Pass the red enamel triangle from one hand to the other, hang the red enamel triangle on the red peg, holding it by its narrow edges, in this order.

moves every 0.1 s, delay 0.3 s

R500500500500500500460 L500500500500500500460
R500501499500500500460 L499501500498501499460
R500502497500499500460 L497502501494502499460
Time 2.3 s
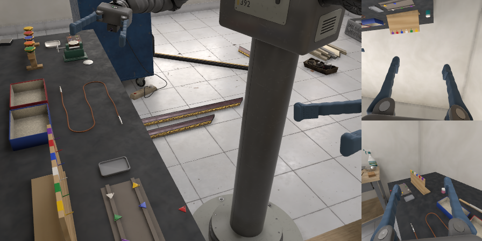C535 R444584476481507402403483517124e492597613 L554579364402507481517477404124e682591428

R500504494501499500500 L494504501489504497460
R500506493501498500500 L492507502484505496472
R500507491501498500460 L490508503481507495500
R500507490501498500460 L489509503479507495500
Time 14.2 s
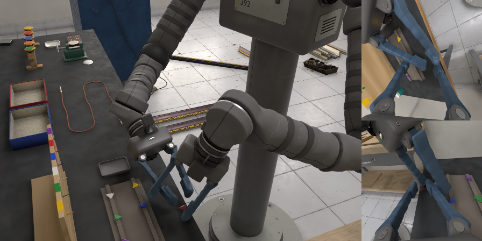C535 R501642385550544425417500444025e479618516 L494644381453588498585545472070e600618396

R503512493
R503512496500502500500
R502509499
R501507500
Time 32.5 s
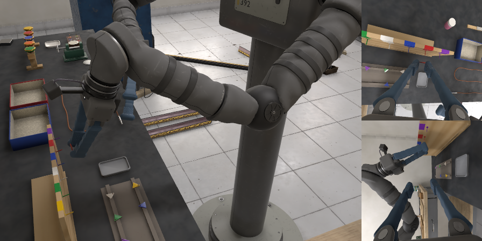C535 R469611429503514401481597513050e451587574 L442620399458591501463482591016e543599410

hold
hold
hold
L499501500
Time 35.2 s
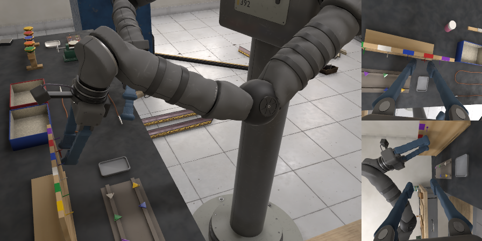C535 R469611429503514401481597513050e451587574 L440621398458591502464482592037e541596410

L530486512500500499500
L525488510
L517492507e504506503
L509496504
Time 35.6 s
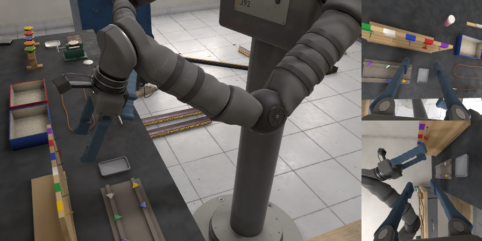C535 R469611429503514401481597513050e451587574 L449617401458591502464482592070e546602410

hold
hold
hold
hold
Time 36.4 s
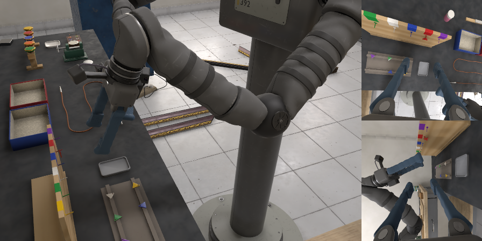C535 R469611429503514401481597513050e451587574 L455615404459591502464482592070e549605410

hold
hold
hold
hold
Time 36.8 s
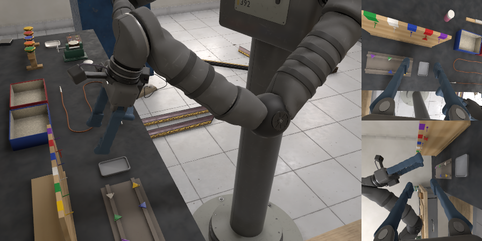C535 R469611429503514401481597513050e451587574 L455615404459591502464482592070e549605410

hold
hold
hold
hold
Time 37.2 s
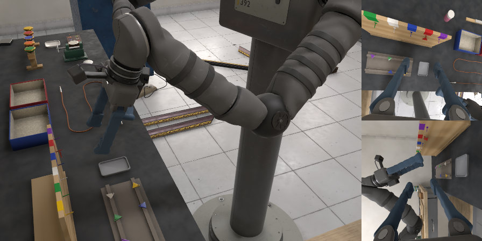C535 R469611429503514401481597513050e451587574 L455615404459591502464482592070e548605410

hold
hold
hold
hold
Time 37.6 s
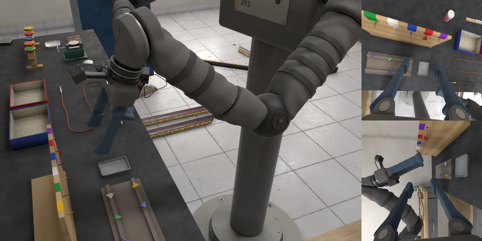C535 R469611429503514401481597513050e451587574 L455615404459591502464482592070e549605410

hold
hold
hold
hold
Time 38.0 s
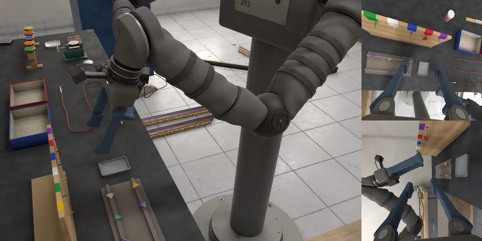C535 R469611429503514401481597513050e451587574 L455615404459591502464482592070e549605410

done
